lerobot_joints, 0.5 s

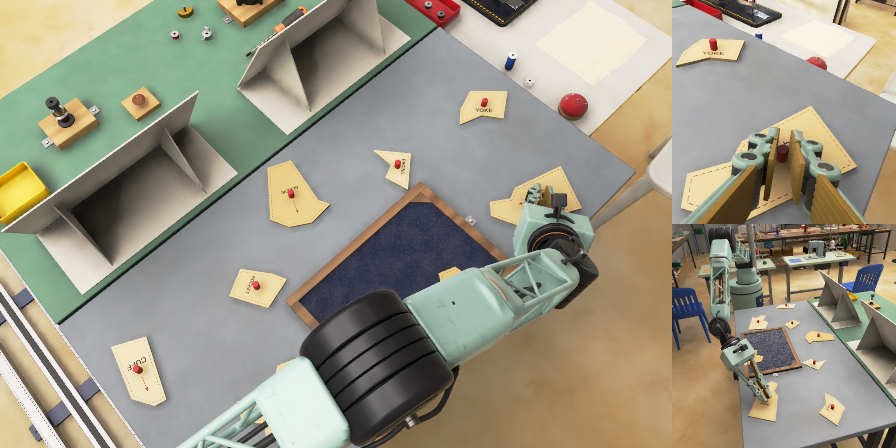R joints 62 65 69 -95 -31 67, 731 -960 38, 73 -27 -63, -35 -94 0, 12. Torso joints 143. Base. Camera 208 -509 1121, 42 -1 -91, -8 -100 -3
{"j1.pos": 62.4, "j2.pos": 65.2, "j3.pos": 68.6, "j4.pos": -95.5, "j5.pos": -31.5, "j6.pos": 67.0, "grip.pos": 7, "t1.pos": 143.2, "forward.pos": 0.0, "left.pos": 0.0, "turn_left.pos": 0.0}

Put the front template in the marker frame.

{"j1.pos": 62.1, "j2.pos": 60.7, "j3.pos": 76.2, "j4.pos": -88.0, "j5.pos": -29.7, "j6.pos": 60.7, "grip.pos": 0, "t1.pos": 143.3, "forward.pos": 0.0, "left.pos": 0.0, "turn_left.pos": 0.0}
